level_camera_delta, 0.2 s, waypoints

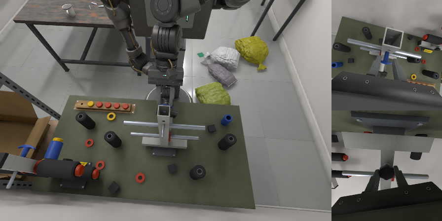R -2 769 290, -8 0 -100, 96 28 -7, 38. L -3 485 284, -3 87 -49, -100 0 7, 32. Base. Camera 884, 0 89 45, 100 0 0

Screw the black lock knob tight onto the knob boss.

R500501498495500446490 L500500499499501500500 B500500500
